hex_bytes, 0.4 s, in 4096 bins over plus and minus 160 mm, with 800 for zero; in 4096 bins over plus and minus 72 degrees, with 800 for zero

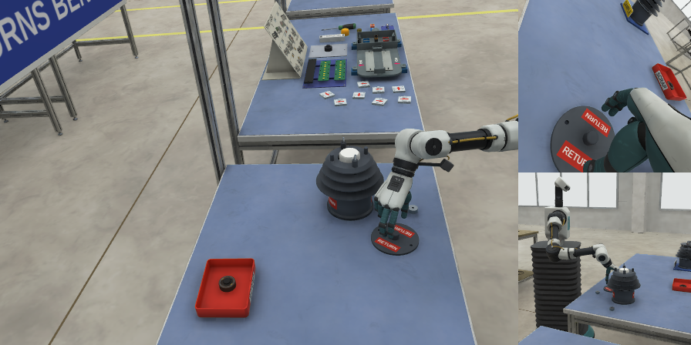R 268 866 977, 0 100 0, -64 0 -77, 78, tips 15 0 124, 23 93 125, 7 93 125, -10 40 66, -21 39 60. Base. Camera 923, -7 56 83, 99 12 0

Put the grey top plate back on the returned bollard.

8008008008008008003DF7FE7AC8037C686F8027EC64971F800800800800800800800800800
